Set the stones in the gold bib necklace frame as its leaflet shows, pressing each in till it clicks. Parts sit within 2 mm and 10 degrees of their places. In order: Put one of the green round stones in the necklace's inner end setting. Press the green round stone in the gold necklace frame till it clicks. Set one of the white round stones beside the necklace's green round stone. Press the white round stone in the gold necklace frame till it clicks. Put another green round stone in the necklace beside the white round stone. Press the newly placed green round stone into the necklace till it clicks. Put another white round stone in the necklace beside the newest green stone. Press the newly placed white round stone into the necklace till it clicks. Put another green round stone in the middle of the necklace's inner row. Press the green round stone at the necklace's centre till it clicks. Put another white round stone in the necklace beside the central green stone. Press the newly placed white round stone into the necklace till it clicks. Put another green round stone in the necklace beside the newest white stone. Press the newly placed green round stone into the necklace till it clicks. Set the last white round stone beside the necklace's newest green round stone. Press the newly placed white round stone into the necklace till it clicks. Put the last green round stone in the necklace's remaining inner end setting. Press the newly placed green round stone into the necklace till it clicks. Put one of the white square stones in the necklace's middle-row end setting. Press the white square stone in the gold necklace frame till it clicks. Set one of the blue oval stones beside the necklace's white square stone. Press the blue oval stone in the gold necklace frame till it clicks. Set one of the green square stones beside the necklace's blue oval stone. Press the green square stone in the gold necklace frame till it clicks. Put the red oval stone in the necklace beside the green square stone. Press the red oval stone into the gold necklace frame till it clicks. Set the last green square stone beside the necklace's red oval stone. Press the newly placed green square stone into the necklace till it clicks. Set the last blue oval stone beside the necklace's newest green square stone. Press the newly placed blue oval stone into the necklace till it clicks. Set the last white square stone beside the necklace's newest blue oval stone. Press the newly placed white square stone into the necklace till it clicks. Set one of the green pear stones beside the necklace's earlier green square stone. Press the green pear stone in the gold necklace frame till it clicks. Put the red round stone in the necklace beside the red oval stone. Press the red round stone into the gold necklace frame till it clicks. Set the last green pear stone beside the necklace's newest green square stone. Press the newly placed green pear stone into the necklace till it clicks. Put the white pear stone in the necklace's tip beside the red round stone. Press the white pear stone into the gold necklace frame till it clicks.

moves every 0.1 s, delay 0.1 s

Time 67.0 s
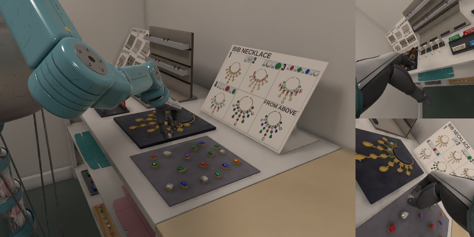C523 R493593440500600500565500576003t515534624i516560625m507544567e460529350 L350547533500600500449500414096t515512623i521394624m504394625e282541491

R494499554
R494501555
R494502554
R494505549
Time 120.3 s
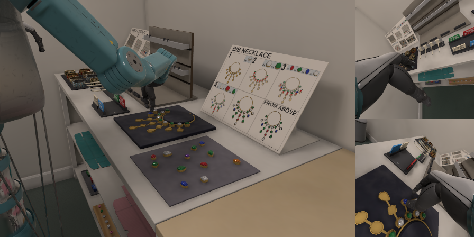C523 R472596503500600500450500587014t515527624i515567626m506545571e465541416 L350547533500600500449500414096t515512623i521394624m504394625e282541491

R498506502
R500506500m500500501
R500506500
R500505500m500499501
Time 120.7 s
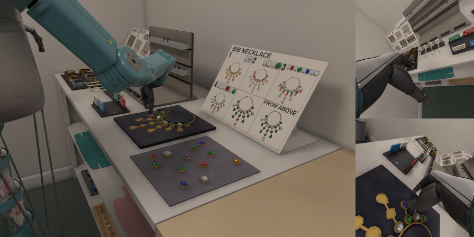C523 R471597504500600500450500587014t515527624i515567626m506545573e464541418 L350547533500600500449500414096t515512623i521394624m504394625e282541491

R500506499
Rm500499501
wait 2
R500499499
R501492497500502500500
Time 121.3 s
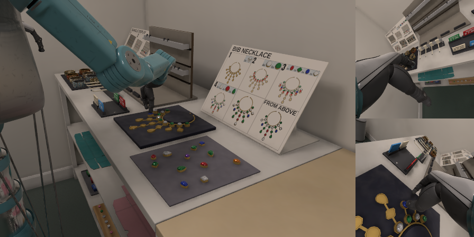C523 R471598504500600499450501587013t515527624i515567626m507543574e464541418 L350547533500600500449500414096t515512623i521394624m504394625e282541491

R509486486501508500500
R517485472501513500500
R524488462500515501500
R527493458500515501500
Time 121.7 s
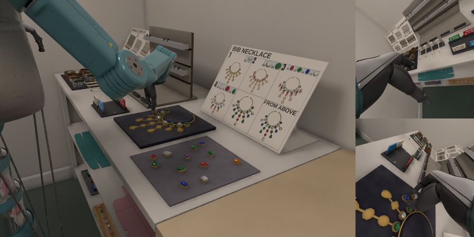C523 R476592496500600500462500593013t515527624i515567626m507543574e467542410 L350547533500600500449500414096t515512623i521394624m504394625e282541491

R528497456500515500500
R528499455500515500500e501498454
R528500455500516500500
R528501455500516500500
